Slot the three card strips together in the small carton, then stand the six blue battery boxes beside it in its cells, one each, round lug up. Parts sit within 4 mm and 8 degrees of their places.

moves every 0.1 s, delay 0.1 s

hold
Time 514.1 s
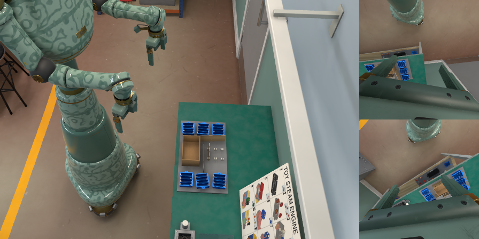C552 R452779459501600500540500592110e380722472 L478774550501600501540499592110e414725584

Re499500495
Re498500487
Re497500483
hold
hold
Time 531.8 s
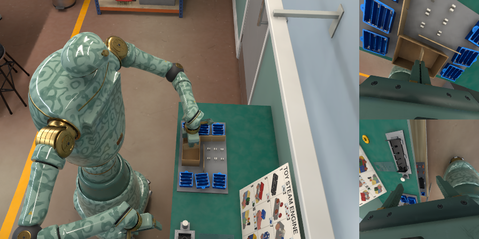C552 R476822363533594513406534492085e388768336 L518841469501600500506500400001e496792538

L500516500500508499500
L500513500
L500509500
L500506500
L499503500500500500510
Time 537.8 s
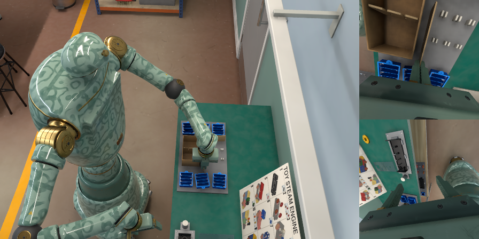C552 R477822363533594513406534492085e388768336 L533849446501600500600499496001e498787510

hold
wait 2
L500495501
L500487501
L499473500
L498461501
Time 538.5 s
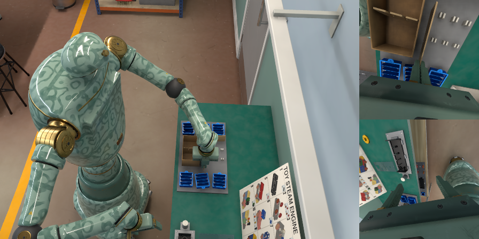C552 R477822363533594513406534492085e388768336 L533844446501600500600499496001e500785511

L492461508498500500500
L483468515496501501500
L477482522494501501500
L475493523494501501500
L481501517496500502500
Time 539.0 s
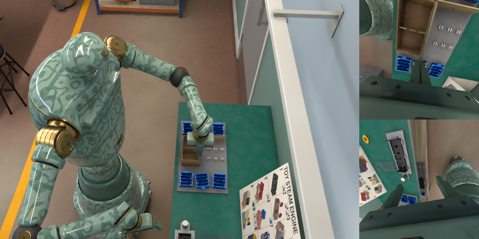C552 R477821363533594513406534492085e388768336 L524830454502600492600498495001e503783528

L490503508498500502500
L497503502499500501500
L499501501
hold
hold
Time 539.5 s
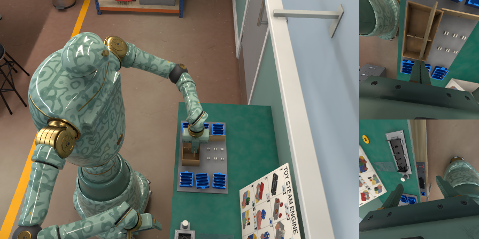C552 R476821363533594513406534492085e388768336 L521831456500599490600499495001e502784531

L500504500e497506499
L500508500
L500508501502500499500
L500505501505500499500
L500505499507500499500
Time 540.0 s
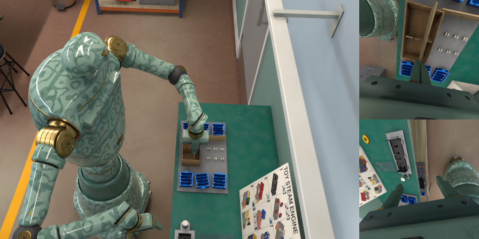C552 R476821363533594513406534492085e388768336 L522834457501600494600499495001e501786529

L500505498507500500500
L500504499505500500500
L499503500
L500503500
L500503500
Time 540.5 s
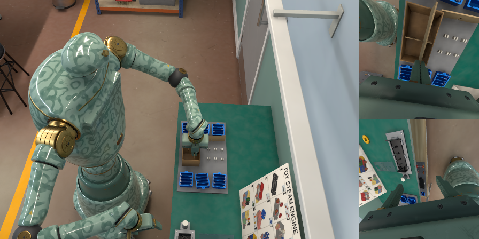C552 R476821363533594513406534492085e388768336 L522837456501600501600499495001e501785525

L499503500
L499504500
L499507501
L500511500
L500512500
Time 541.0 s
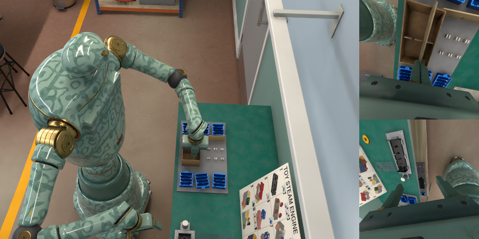C552 R476821363533594513406534492085e388768336 L522840456501600501600499495001e500787525

L500512500
L499514500
L500514500
L500511501
L500508501
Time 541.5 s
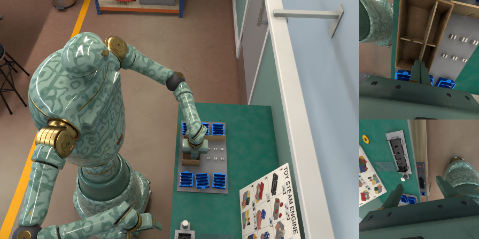C552 R477822363533594513406534492085e388768336 L522847456501600501600499495001e498790524

hold
L500501500
hold
hold
L500500500500500500516
hold
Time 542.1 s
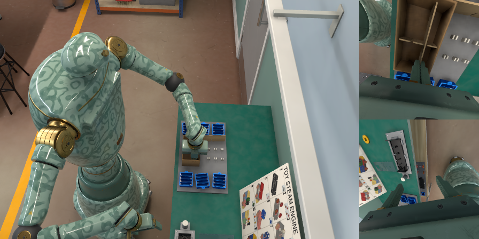C552 R476821363533594513406534492085e388768336 L522849456501600501600499495001e498791524

hold
hold
L499499500
L499495500
L500488501
L500478501
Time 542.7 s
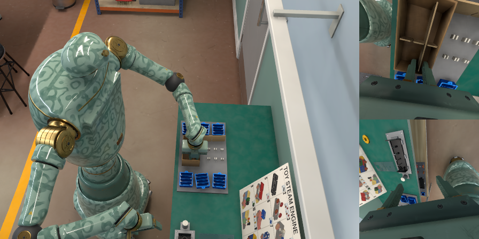C552 R477822363533594513406534492085e388768336 L522847456501600501600499495017e499790524

L500471501
L501475502500503500500
L503484505500508500519
L508492513500519500500
L513497521500529500500
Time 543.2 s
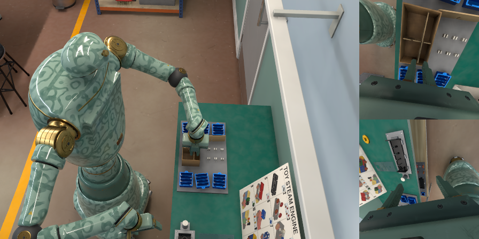C552 R476822363533594513406534492085e388768336 L523836458501600500599499486036e502785528

L516499527500537500500
L519499531500543500500e496504522
L520498532500545500500e495504522
L520498532500545500500e496502521
L519499532500545500500e496501520
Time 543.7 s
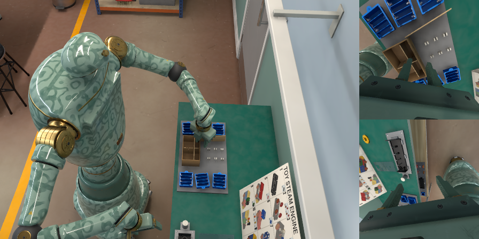C552 R476821363533594513406534492085e388768336 L532835473501600500564499423036e500786539

L518500531500543500500
L515505525500536500500
L512510518500526500500
L507511511500515499500
L502508504500507499500
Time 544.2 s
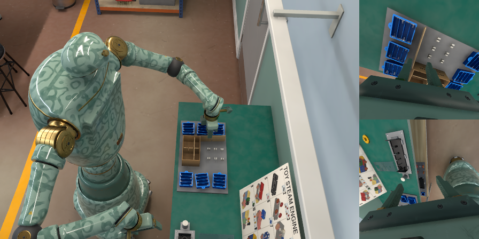C552 R476821363533594513406534492085e388768336 L540838487500600500505500400036e498788545

L500504501
hold
hold
hold
L499502501500499500482
L498505501
